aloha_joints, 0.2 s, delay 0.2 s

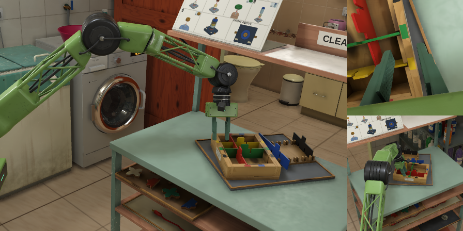R joints -5 44 70 -21 69 103, 1010 -5 81, 0 -34 -94, -100 0 0, 36. Torso joints 446. Base. Camera 611 -1364 767, 14 91 -39, 99 -13 7
[-0.082, 0.766, 1.218, -0.374, 1.207, 1.793, 0.35, 0.446, 0.000, 0.000, 0.000]

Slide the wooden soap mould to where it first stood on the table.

[-0.080, 0.769, 1.227, -0.374, 1.196, 1.792, 0.35, 0.446, 0.000, 0.000, 0.001]
